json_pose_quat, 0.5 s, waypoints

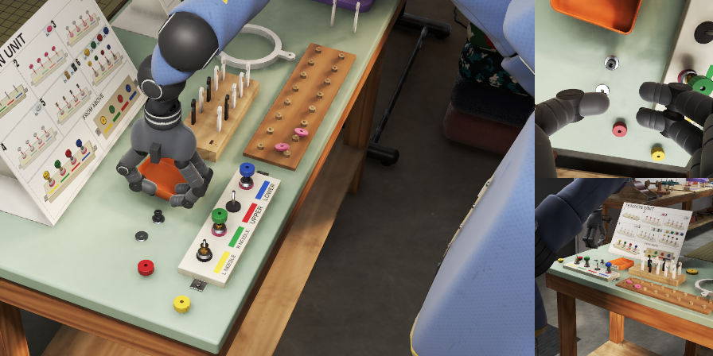R 640 218 951, 1 0 -100, -93 -36 -1, 28, tips 0 -26 158, 15 24 160, -15 24 160. Base. Camera -86 1071 2071, 38 -62 -69, -82 -56 6
{"arm": {"position": [0.640, 0.218, 0.951], "rotation": [0.002, -0.824, 0.566, -0.004], "gripper": 0.028, "thumb": [0.000, -0.026, 0.158], "index": [0.015, 0.024, 0.160], "middle": [-0.015, 0.024, 0.160]}, "base": [0.000, 0.000, 0.000]}

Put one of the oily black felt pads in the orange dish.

{"arm": {"position": [0.573, 0.118, 0.942], "rotation": [-0.002, -0.885, 0.466, 0.000]}, "base": [0.000, 0.000, 0.001]}
